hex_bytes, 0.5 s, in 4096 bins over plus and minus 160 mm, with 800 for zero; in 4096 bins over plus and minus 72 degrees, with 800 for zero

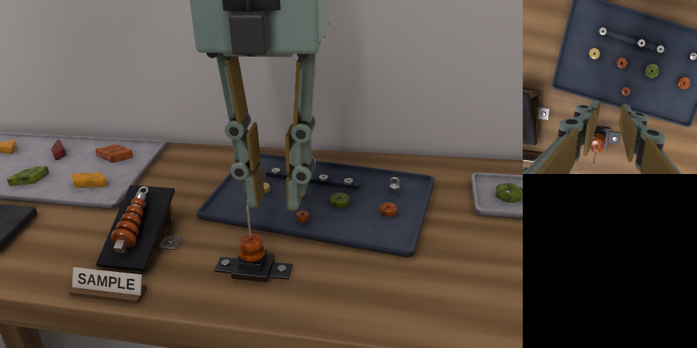R -9 334 550, 0 100 -1, 97 0 -24, 33. Camera 1256, -4 50 86, 100 7 0

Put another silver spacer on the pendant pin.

C8396C861800800800E2D
